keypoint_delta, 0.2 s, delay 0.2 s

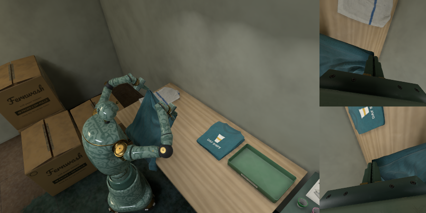R -32 1048 1056, 42 78 45, -66 61 -44, 2. L -268 1051 1413, 58 79 22, 66 -61 44, 3. Base. Camera 1428, -10 67 74, 99 14 0

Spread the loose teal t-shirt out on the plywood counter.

R540531527497501497503496501 L540531526497502499503496503 B500500500
